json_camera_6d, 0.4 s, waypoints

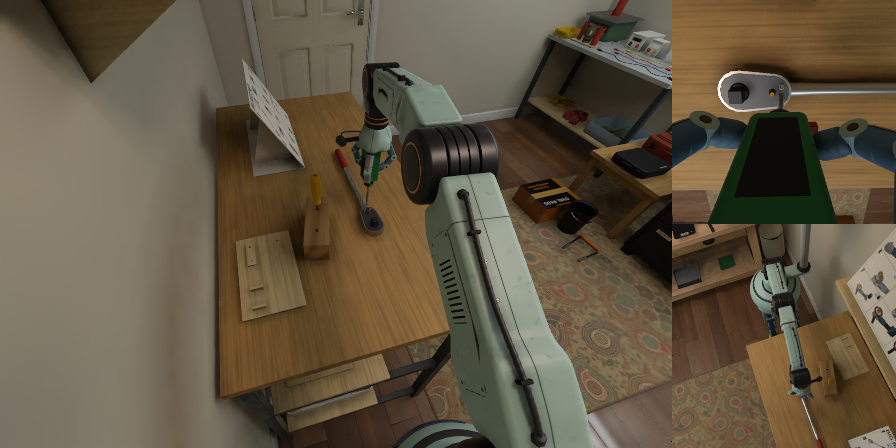R 98 -147 841, -1 67 74, 26 -72 65, 39, tips 0 -35 137, 23 14 132, -18 11 131. Base. Head -16 48. Camera 702, 0 -67 -74
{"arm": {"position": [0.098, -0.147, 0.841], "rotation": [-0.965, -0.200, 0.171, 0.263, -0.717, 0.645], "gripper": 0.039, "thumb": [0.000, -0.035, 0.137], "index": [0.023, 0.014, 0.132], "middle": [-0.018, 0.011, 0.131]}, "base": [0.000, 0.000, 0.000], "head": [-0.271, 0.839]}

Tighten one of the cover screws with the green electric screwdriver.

{"arm": {"position": [0.094, -0.142, 0.847], "rotation": [-0.965, -0.201, 0.171, 0.264, -0.717, 0.645], "gripper": 0.024, "thumb": [0.000, -0.010, 0.124], "index": [-0.003, -0.006, 0.106], "middle": [0.006, 0.001, 0.111]}, "base": [-0.001, 0.000, 0.000], "head": [-0.270, 0.831]}
